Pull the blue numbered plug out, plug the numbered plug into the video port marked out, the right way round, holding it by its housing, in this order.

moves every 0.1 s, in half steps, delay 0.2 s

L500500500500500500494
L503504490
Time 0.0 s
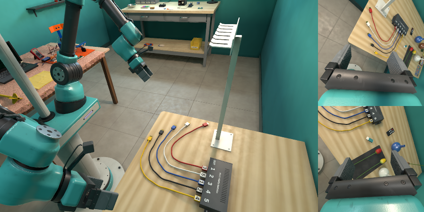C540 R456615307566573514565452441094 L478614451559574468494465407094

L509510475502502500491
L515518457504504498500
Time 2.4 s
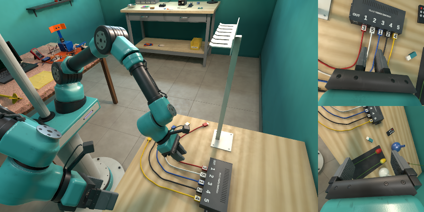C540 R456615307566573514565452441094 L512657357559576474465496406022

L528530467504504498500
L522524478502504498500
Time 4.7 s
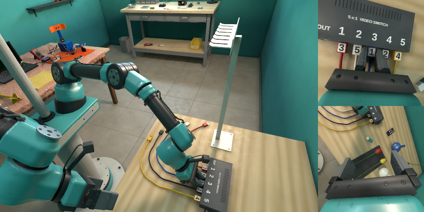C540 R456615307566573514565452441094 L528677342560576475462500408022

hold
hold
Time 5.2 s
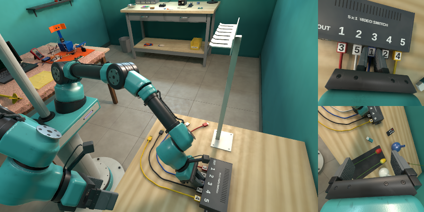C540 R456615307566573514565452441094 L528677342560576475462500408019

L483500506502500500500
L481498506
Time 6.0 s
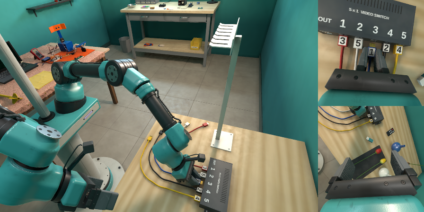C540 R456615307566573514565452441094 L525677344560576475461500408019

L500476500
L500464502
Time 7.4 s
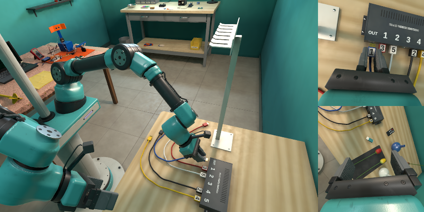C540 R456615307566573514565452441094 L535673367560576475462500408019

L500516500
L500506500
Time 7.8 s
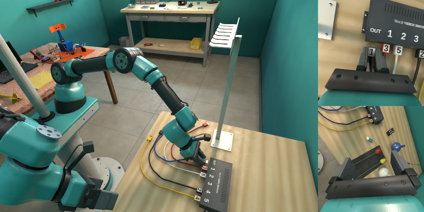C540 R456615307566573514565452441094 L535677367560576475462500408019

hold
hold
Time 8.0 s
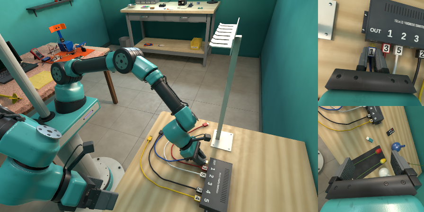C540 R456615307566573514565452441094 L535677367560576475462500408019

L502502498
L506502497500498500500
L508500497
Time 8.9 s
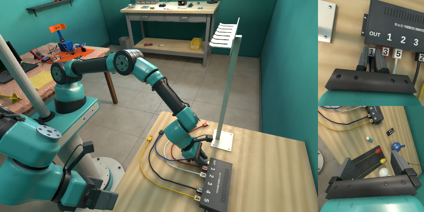C540 R456615307566573514565452441094 L537677366560576476462500407019

L508500497
L513500495
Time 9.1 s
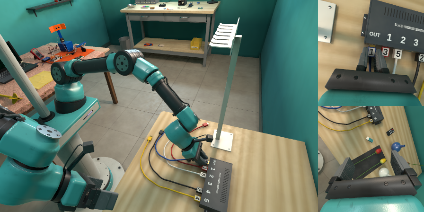C540 R456615307566573514565452441094 L537677366560576476463500407019

L517500494
L519500494
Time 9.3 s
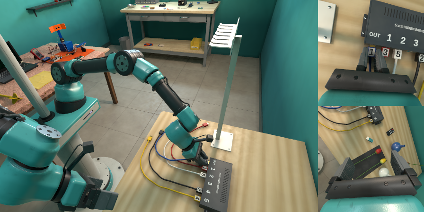C540 R456615307566573514565452441094 L537677366560576476462500407019

hold
L510500497
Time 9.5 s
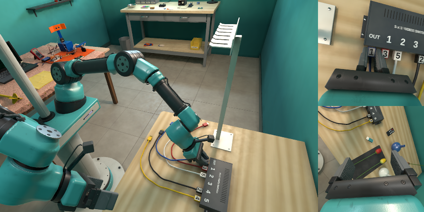C540 R456615307566573514565452441094 L538677366560577476462500407019

L504500498
L498500502
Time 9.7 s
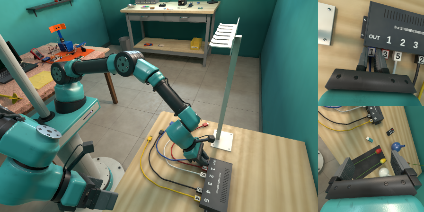C540 R456615307566573514565452441094 L538677366560577476462500407019

hold
hold
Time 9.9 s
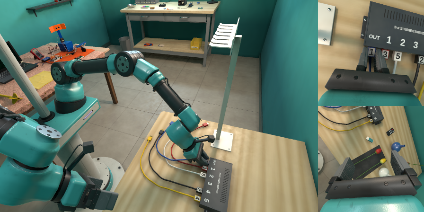C540 R456615307566573514565452441094 L538677366560576476462500407019

L498500500
L500500500500500500510
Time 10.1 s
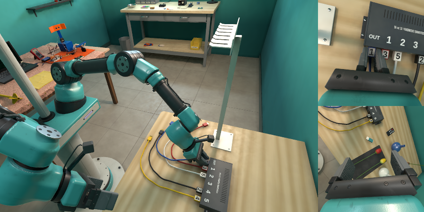C540 R456615307566573514565452441094 L538677366560576476462500407019

L500500500500500500504
hold
L496494502
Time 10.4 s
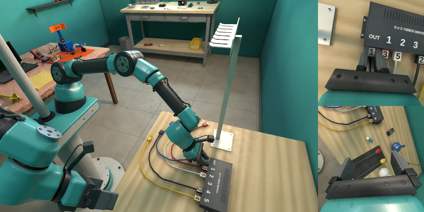C540 R456615307566573514565452441094 L538677366560576476462500407019

L490484503
L481470506
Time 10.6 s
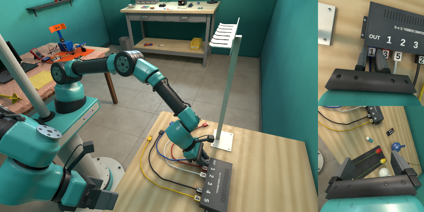C540 R456615307566573514565452441094 L538677366560576476462500407023

L473460511
L464446514
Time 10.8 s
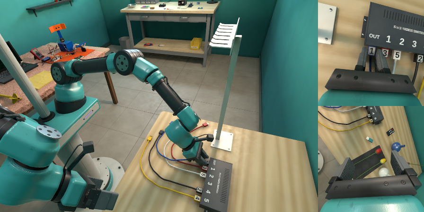C540 R456615307566573514565452441094 L537676366560576476462500407023

L456434517500500502521
L456434517
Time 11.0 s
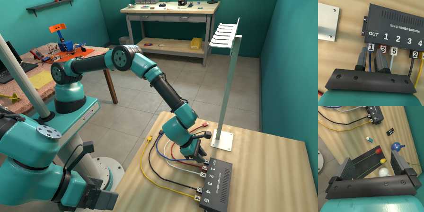C540 R456615307566573514565452441094 L534671367561576476462500407023

L460440516500500500535
L468454513
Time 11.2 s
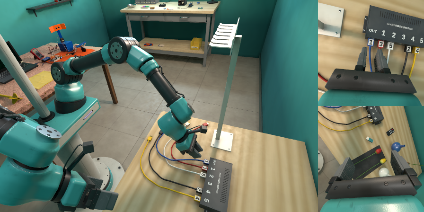C540 R456615307566573514565452441094 L530664369560576475462500407025

L477464510
L487484505
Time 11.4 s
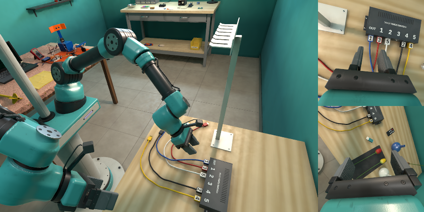C540 R456615307566573514565452441094 L525657371560576475462500407043

hold
hold
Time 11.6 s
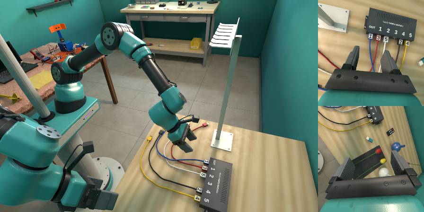C540 R456615307566573514565452441094 L522653372561576475462500407060

hold
L500500502
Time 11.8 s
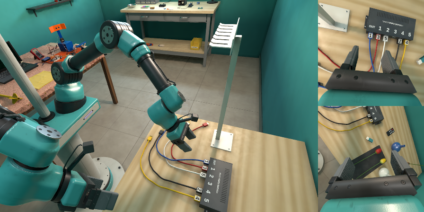C540 R456615307566573514565452441094 L522653372560576475462500407060

hold
hold
hold
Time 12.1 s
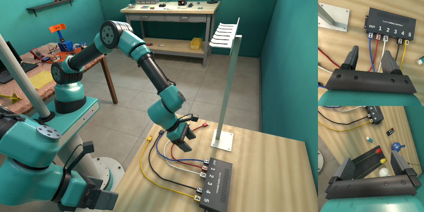C540 R456615307566573514565452441094 L522653372560576475462500407060

hold
hold
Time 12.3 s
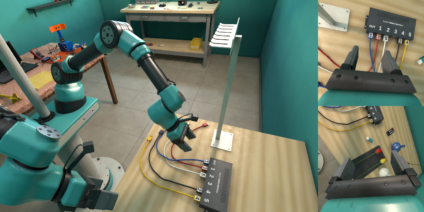C540 R456615307566573514565452441094 L522653372560576475462500407060

hold
hold
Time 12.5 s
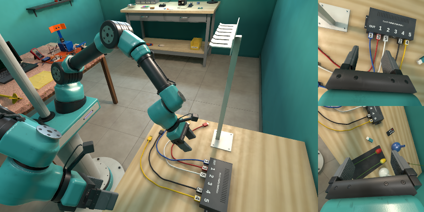C540 R456615307566573514565452441094 L522653372560576475462500407060

hold
hold
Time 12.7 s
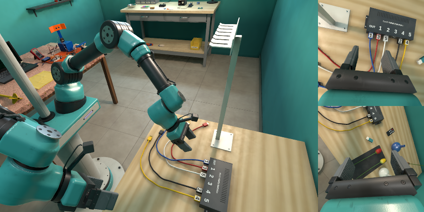C540 R456615307566573514565452441094 L522653372560576475462500407060

hold
hold
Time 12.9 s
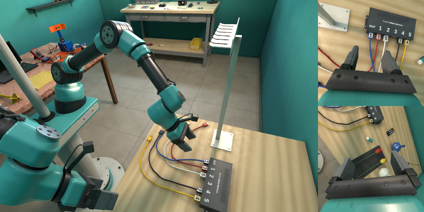C540 R456615307566573514565452441094 L522653372560576475462500407060

done
